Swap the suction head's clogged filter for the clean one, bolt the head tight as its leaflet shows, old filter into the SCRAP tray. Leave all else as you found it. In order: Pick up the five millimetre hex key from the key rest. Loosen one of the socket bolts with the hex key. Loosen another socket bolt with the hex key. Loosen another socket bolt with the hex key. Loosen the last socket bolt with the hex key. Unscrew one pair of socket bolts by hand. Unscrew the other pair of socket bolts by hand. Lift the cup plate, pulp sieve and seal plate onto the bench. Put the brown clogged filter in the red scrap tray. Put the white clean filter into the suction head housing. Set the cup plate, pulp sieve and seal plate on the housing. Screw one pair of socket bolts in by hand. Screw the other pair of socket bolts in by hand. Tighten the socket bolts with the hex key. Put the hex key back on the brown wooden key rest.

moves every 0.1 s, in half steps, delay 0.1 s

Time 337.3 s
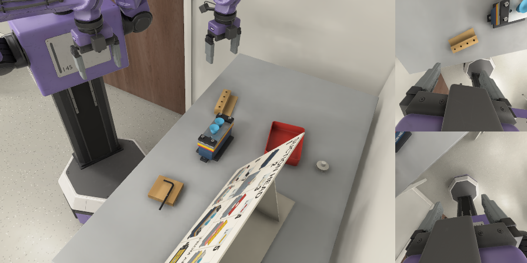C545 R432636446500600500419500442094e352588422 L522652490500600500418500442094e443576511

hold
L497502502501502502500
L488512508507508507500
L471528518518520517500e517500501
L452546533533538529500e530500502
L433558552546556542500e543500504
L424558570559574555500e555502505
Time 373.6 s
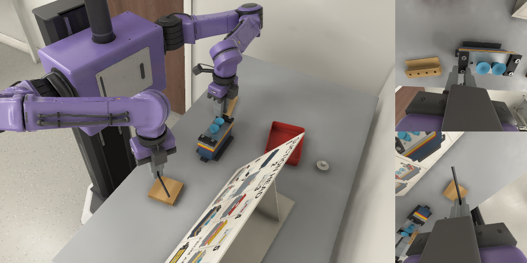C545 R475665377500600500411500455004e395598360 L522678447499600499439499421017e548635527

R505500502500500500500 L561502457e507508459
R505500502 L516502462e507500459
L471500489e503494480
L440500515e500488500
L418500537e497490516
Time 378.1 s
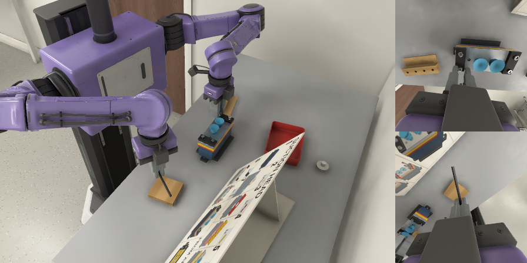C545 R476666378500600500411500455004e395598360 L517678448501600500440500420016e549634524

L504500505
hold
L501500504
hold
hold
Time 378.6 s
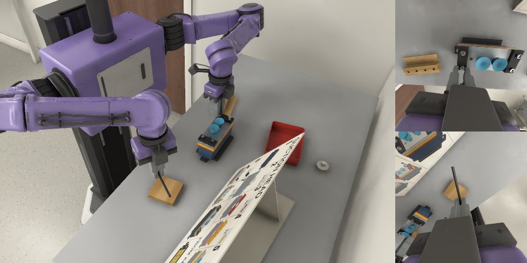C545 R476665377500600500411500455004e395598360 L518678449500600499440500420014e548635526

L505500507
L512500509
L533500497
L554500479
R503500501 L580500463e505510477
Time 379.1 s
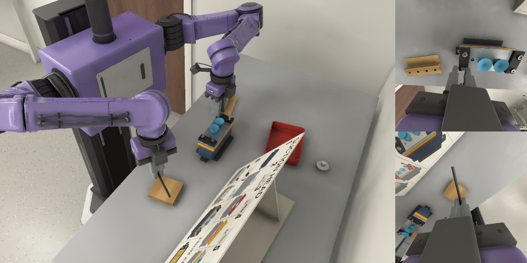C545 R476666377500600500411500455004e395598360 L520678448500600499439499421017e548635528

L588500456
L576498458
R503498503 L548496455
L507496442
L470496420e506488409
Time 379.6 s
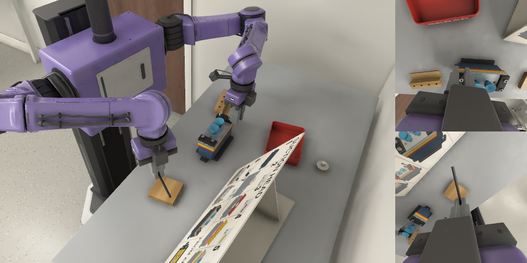C545 R476666377500600500411500455004e395598360 L533678440499600499440499420014e549636522

L442498395e502488385
L432498386e494490375
R497500499 L435500393e486490382
L442500414e482492400
L453502451e487496439
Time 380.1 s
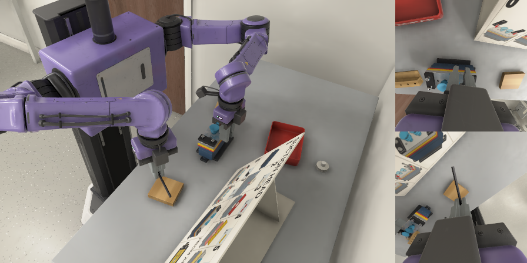C545 R476666377500600500411500455004e395598360 L522677419500600500440500420014e549633500

L462500484e495500474
L473502503
L484504508
L489504498
L487502492
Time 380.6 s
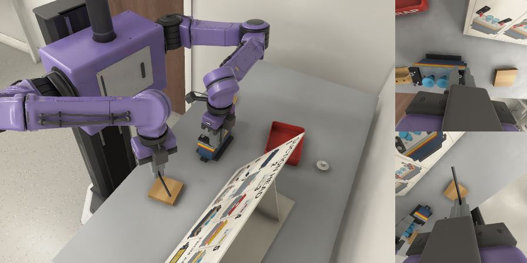C545 R476665378500600500411500455004e395597360 L516678415500600499440500420014e548633492

L467502503
L446500521
L420500539e499490504
L412500546e500494506
L437500545
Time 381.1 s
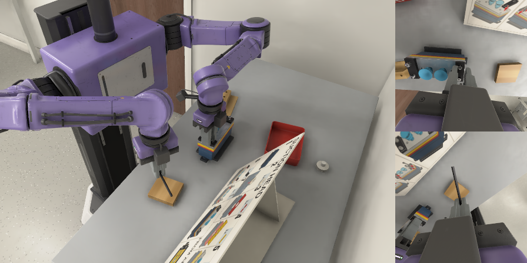C545 R477666378499600500411499455004e395597360 L508678419501600500440500420016e547631492

L484498538
L527498512
L560500485e506514517
L580500463e503516501
R504500501 L588502454e501518491
